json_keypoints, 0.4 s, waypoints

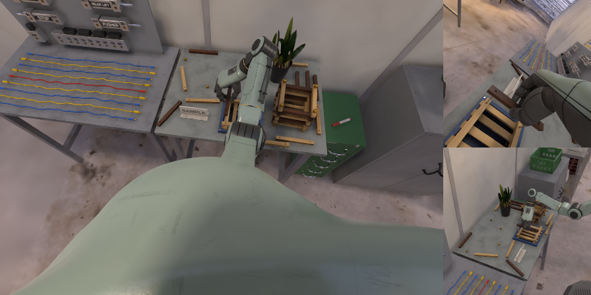R 670 -157 158, -2 -4 -100, 28 96 -5, 13, tips 21 43 148, 29 76 148, 5 75 147, -14 48 79. Base. Camera 91 -12 878, 43 -8 -90, -19 -98 0
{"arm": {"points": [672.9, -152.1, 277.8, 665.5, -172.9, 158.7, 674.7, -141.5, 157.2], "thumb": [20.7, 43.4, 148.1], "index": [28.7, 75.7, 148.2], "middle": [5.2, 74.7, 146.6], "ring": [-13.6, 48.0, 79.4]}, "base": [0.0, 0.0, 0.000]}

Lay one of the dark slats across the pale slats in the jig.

{"arm": {"points": [673.2, -152.3, 214.2, 667.8, -167.1, 94.8, 673.4, -147.9, 93.8], "thumb": [21.2, 58.6, 142.9], "index": [27.6, 68.5, 145.6], "middle": [5.5, 67.7, 143.5]}}
